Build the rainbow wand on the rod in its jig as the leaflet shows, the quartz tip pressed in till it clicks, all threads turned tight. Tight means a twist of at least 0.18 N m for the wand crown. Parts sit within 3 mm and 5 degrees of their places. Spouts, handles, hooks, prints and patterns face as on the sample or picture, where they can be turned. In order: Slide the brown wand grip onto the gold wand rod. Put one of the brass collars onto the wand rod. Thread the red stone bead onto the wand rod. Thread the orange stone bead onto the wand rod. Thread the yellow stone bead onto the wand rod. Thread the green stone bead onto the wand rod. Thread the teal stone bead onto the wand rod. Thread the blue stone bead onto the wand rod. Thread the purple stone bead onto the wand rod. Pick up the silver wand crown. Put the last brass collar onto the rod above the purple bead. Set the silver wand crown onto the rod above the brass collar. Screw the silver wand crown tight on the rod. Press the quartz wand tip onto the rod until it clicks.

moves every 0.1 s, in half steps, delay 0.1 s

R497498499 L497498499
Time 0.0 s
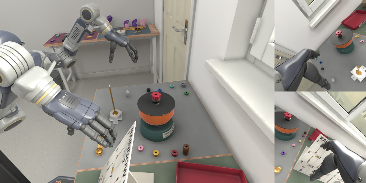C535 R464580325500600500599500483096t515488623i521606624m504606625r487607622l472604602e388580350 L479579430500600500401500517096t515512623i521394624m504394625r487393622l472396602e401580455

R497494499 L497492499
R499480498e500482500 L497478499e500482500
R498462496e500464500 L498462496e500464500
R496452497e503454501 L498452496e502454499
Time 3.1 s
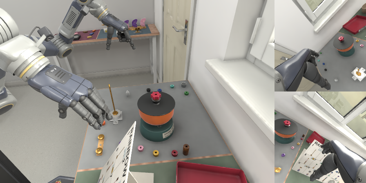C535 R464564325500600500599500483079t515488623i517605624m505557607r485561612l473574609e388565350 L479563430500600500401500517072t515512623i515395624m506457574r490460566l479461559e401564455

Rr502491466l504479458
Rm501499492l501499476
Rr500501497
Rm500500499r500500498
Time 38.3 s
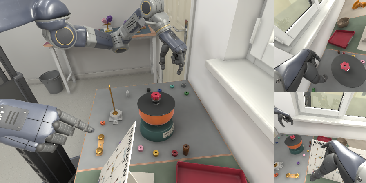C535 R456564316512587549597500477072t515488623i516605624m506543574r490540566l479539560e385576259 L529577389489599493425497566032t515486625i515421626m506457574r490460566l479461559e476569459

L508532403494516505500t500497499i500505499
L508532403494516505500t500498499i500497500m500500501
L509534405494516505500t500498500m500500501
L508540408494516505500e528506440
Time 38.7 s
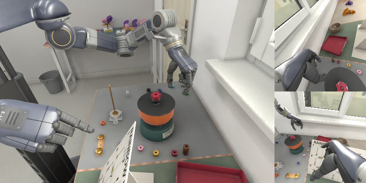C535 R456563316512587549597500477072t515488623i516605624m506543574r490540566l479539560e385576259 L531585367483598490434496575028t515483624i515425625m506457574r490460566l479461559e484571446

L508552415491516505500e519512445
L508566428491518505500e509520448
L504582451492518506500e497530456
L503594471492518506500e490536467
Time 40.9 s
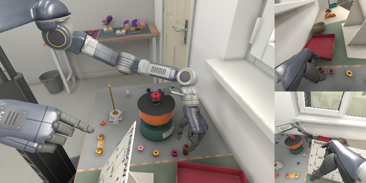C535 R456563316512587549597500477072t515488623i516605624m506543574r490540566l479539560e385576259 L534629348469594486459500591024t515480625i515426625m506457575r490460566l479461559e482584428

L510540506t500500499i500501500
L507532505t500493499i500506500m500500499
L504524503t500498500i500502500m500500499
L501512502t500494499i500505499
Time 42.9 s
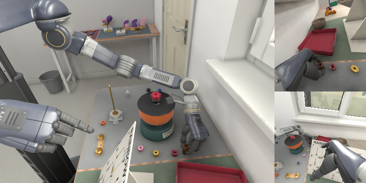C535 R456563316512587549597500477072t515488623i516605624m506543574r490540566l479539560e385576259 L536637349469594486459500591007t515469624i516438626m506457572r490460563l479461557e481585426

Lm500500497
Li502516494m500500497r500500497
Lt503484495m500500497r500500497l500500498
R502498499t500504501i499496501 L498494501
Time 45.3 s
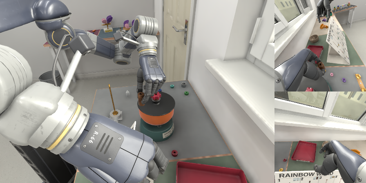C535 R497563293516594530588500453029t515517624i515577626m506543574r490540566l478539560e407559259 L497583362469594485458501591007t515469624i516438626m507455563r490458556l478459551e476580450

hold
hold
L497498499 B499500501
B493502509
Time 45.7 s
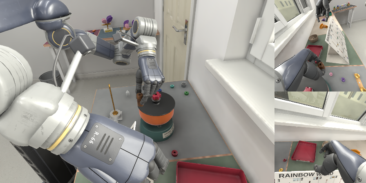C535 R497563293516594530588500453029t515517624i515577626m506543574r490540566l478539560e407559259 L497583362469594485459500591007t515469624i516438626m507455563r490458556l478459551e475580450

B482505525
B470507542
B461509555
B454510562
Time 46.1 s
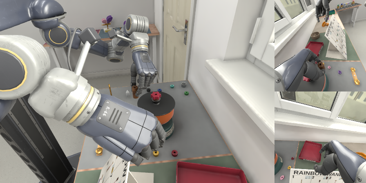C535 R497563315512594532593500463029t515517624i515577626m506543574r490540566l478539560e411559270 L489583383471594482448500586007t515469624i516438626m507455563r490458556l478459551e457580468

B452511565
B455510563
B461509555
B470507543
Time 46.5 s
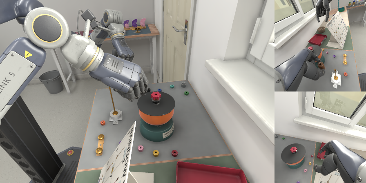C535 R490563351506594533598500482029t515517624i515577626m506543574r490540566l478539560e416559291 L470583417475594476433501574007t515469624i516438626m507455563r490458556l478459551e424580494

B481505527
B493502511
hold
L503500496
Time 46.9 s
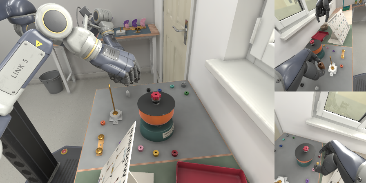C535 R488563360505594534599500486029t515517624i515577626m506543574r490540566l478539560e416559296 L465583424476594475430501571007t515469624i516438626m507455563r490458556l478459551e414580499

hold
hold
hold
Lt503484495r500499500l500499500
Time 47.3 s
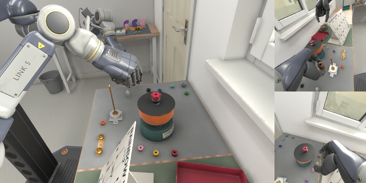C535 R488563360505594534599500486029t515517624i515577626m506543574r490540566l478539560e416559296 L465583424476594476430500571007t515469624i516438626m507455563r490458556l478459551e414580499

hold
hold
hold
L493496474500502500500
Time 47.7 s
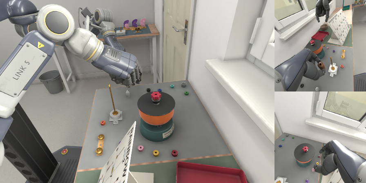C535 R489563360505594534599500486029t515517624i515577626m506543574r490540566l478539560e416559296 L465583424476594476430500571007t516469624i516438626m507455563r490457556l478458551e414580499

L491492444500504500500
L490490424502504499500
L490492420500504500500
L492508441500504500500
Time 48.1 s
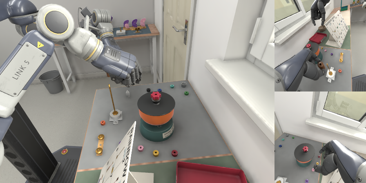C535 R489563359505594534599500486029t515517624i515577626m506543574r490540566l478539560e416559296 L464581409475594477432500573007t516469624i516438626m507455563r490457556l478458551e423578493

L494522471e505506488
L495518491e496506500
hold
hold
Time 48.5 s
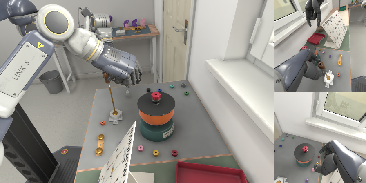C535 R489563360505594534599500486029t515517624i515577626m506543574r490540566l478539560e416559296 L463585406475594477433500574007t516469624i516438626m507455563r490457556l478458551e423579492

hold
L500504500498500496500
L498510501497500495500
L498512501
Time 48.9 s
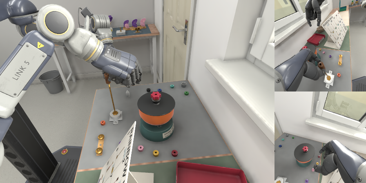C535 R489563359505594534599500486029t515517624i515577626m506543574r490540566l478539560e416559296 L463586405476594476433502574007t516469624i516438626m507455563r490457556l478458551e422581492

L498512501
L498516501
L498522501
L498538501
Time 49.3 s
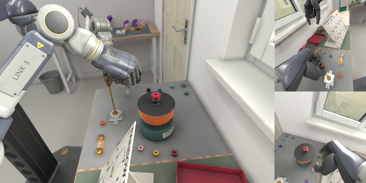C535 R489563359505594534599500486029t515517624i515577626m506543574r490540566l478539560e416559296 L463590406477594476433502574007t516469624i516438626m507455563r490457556l478458551e420583492

L497552499
L497562499
L498568501e465532493
L498570501e465530493
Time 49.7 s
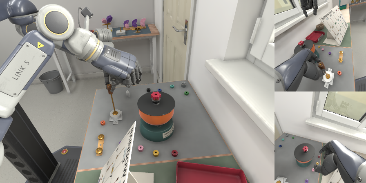C535 R489563360505594534599500486029t515517624i515577626m506543574r490540566l478539560e416559296 L463604406476594476433502574007t516469624i516438626m507455563r490457556l478458551e412591490

L498568501e466528491
L497568499
L497568499
L498564501
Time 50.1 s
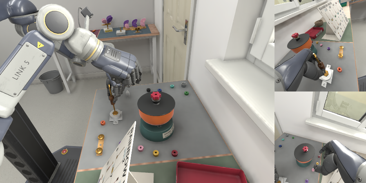C535 R489563360505594534599500486029t515517624i515577626m506543574r490540566l478539560e416559296 L463619406476594476433502574007t516469624i516438626m507455563r490457556l478458551e404597488

L498558501
L498544501
L497528499
L497514499
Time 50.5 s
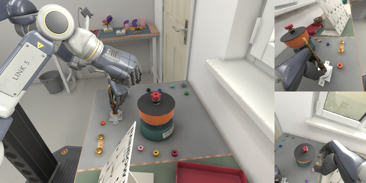C535 R489563359505594534599500486029t515517624i515577626m506543574r490540566l478539560e416559296 L463629406477594476433502574007t516469624i516438626m507455563r490457556l478458551e400601485

hold
L498498501
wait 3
Lt501492498i501508498
Lt499500500i500501500
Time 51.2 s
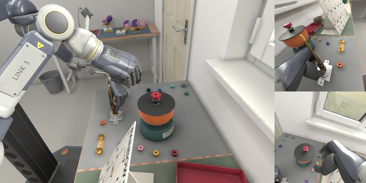C535 R489563359505594534599500486029t515517624i515577626m506543574r490540566l478539560e416559296 L463630406477594476433502574007t516469624i516438626m507455563r490457556l478458551e399601485

Lt500502500i500499500
Lt500503500i500498500
Lt501503500i500496500
Lt500507500i500491500m500500502r500501502l500501501
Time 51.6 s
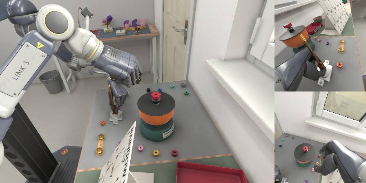C535 R489563359505594534599500486029t515517624i515577626m506543574r490540566l478539560e416559296 L463630406477594476433502574011t516472624i516436626m507455563r490457556l478458551e399601485

Lt500512500i500487500m500501505r500503503l501503503
Lt499510500m500500506r500502506l501502506
Lm500500506l501501504
Lm500500506r500500503l500500503
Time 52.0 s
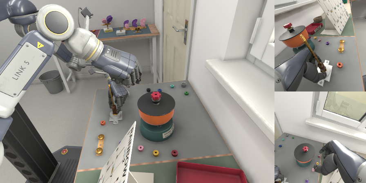C535 R489563359505594534599500486029t515517624i515577626m506543574r490540566l478539560e416559296 L463630406477594476433502574028t516482624i515423626m507456568r490460560l479460555e400601485

Lm500501505r500500502l500500502
Lr500500502
Lr500500502l500500502
Lr500500502
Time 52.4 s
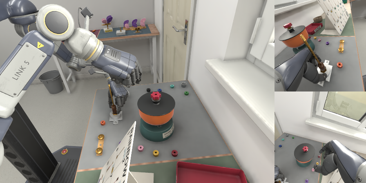C535 R489563359505594534599500486029t515517624i515577626m506543574r490540566l478539560e416559296 L463630406477594476433502574029t515484624i515423626m507457574r490460564l478460558e400601485

L502486504r500500502
L507462510r500500502l501500501e522482516
L511446512e529476521
L511446512e529476517
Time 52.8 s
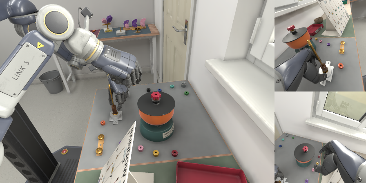C535 R489563359505594534599500486029t515517624i515577626m506543574r490540566l478539560e416559296 L465623407477594476432502574029t515484624i515423626m507457574r490460566l479460559e403598488

L507460510e519484510
Le509492504
L498496501
hold
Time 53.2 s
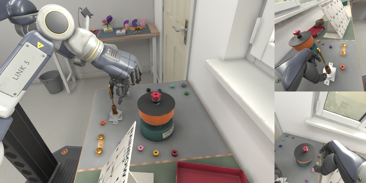C535 R489563359505594534599500486029t515517624i515577626m506543574r490540566l478539560e416559296 L466618409477594476433502574029t515484624i515423626m507457574r490460566l479460559e406596489

hold
Lt500501500i500499500
Lt500507501i499492501
Lt500517501i499482500
Lt500521500i500476498
Lt500521498i500481497
Lt500514497i501488497
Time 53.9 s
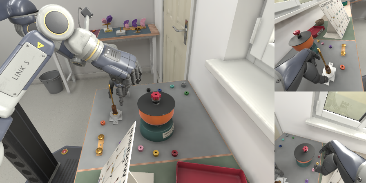C535 R489563359505594534599500486029t515517624i515577626m506543574r490540566l478539560e416559296 L466618409477594476433502574058t515502625i515402626m507457574r490460566l479460559e406596489

hold
Lt500503499
hold
hold
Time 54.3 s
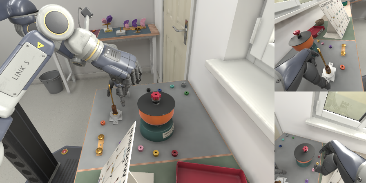C535 R489563359505594534599500486029t515517624i515577626m506543574r490540566l478539560e416559296 L466618409477594476433502574072t515512623i515394623m507457574r490460566l479460559e406596489

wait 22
L498474501t500487501i499515502
L498444501t500483500i499519497
L497420499t500485498i500517495
L496406497t500489493i501513485e547458516
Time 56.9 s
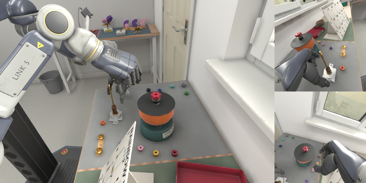C535 R489563360505594534599500486029t515517624i515577626m506543574r490540566l478539560e416559296 L466610409477594476433502574050t515499624i515411623m507457574r490460566l479460559e410592490

L494402489t501488485i501510486e555450514
L489406479t501490485i500504492e556450504
L478426453t500496491i500502496e554460487
L466450430t499500499i500500499e553470472
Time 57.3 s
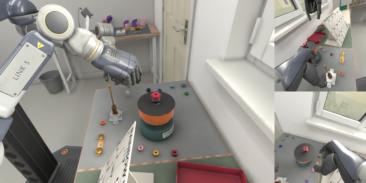C535 R489563360505594534599500486029t515517624i515577626m506543574r490540566l478539560e416558296 L465590405477594476432502574031t516485609i516421609m507457574r490460566l479460559e422581491

L461480417t499497501i501504498m500500499r500500499l500500499e544486463
L459508413498496501500t500498499i500501500m499500500r499500500l500501500e532500458
L462538423498490501500t500495498i500504500m500500499r500500498l500500499
L468564438498486501500t501500498i500499500m500500501r500500501l500500501
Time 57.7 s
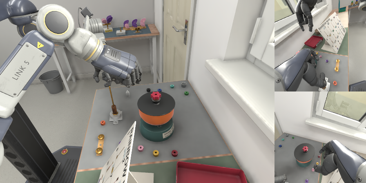C535 R489563359505594534599500486029t515517624i515577626m506543574r490540566l478539560e416559296 L457588387477594475431502572028t516483608i516423608m506457573r490460566l479461559e429581482

L478582457498484501500l500500501
L484592474498482501500r500500501
L488596481498478501500e445556490
L489596483498478501500e443552489
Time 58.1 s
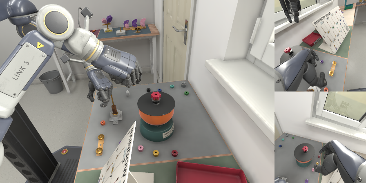C535 R489563359505594534599500486029t515517624i515577626m506543574r490540566l478539560e416559296 L452606378479594472422502563029t516483607i516423608m506457574r490460566l478461560e420593478

L490596485498480501500e440550484
L490592485499480503500e441544481
L491574487499484503500
L493554490500488500500
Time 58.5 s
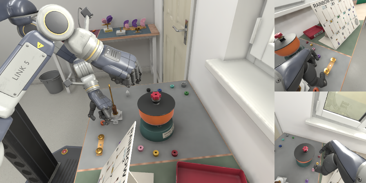C535 R489563359505594534599500486029t515517624i515577626m506543574r490540566l478539560e416558296 L451627374482593467413500550029t516483607i516423608m506457574r490460566l478461560e408602475

L495528496
hold
hold
hold
hold
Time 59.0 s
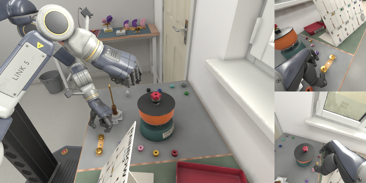C535 R489563359505594534599500486029t515517624i515577626m506543574r490540566l478539560e416559296 L450632373483593467412501547029t516483607i516423608m506457574r490460566l478461560e405604473

hold
L499500503
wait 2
L498498501
hold
L498502501t500497499i500503500
L497516499t500496499l500500499
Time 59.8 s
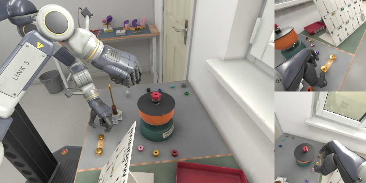C535 R489563359505594534599500486029t515517624i515577626m506543574r490540566l478539560e416559296 L450632374483593467412501547029t516483607i516423608m506457574r490460566l478461560e405604474

L495530496498498501500t500497500l501500500
L495534494t500497499i500502499m500500499r500500499l501500499
L495530496t500500501i500501500m500499500r500500499l501500500
L496524497t500499500i500503500m500500499
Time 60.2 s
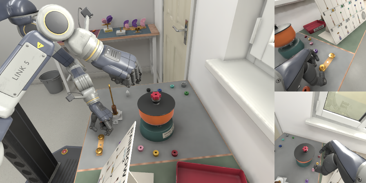C535 R489563359505594534599500486029t515517624i515577626m506543574r490540566l478539560e416559296 L450638372483592466411500546023t516479606i516426607m506457574r490460566l479461559e402606472

L496520497t500501500i500500501m500500501r500500501
L497512499i500499500
Lt500501500
hold
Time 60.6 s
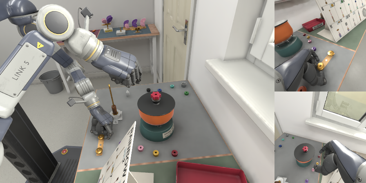C535 R489563359505594534599500486029t515517624i515577626m506543574r490540566l478539560e416559296 L450642372483593466411500546024t516480606i516426608m506457575r490460566l479461559e400606472

hold
Lt500497500i500504500
Lt501495500i501505500
hold
Li501505500
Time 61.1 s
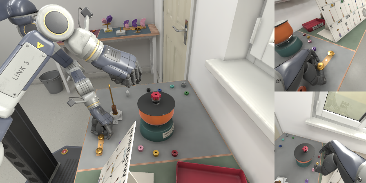C535 R489563359505594534599500486029t515517624i515577626m506543574r490540566l478539560e416559296 L450642372483593466411500546018t517476606i517430608m506457575r490460566l479461559e400606472

Lt500498500i500505500
Li500505500
Lt500498500i500505500
Lt501497500i501505500
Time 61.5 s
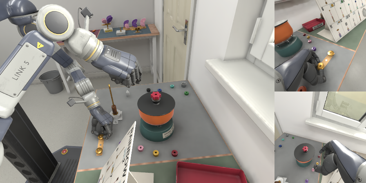C535 R489563359505594534599500486029t515517624i515577626m506543574r490540566l478539560e416559296 L450642372483593466411500546013t517474606i518435608m506457575r490460566l479461559e400606472

Lt501496500i500501500
Lt500500499i500501499r500500499
Lt500497498i501504498m500500498r500500498l500500499
L497500499t500495497i501507496m500500497r500500497l500500497
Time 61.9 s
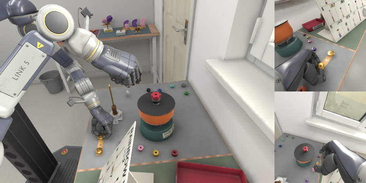C535 R489563359505594534599500486029t515517624i515577626m506543574r490540566l478539560e416559296 L450642372483593466411500546012t517473606i518436608m506457574r490460566l479461559e400606472

Lt500494498i501508497r500500497
Lm500500497r500500497
Lm500500497r500500497l501499498
Lm500500497r500500497l501499498
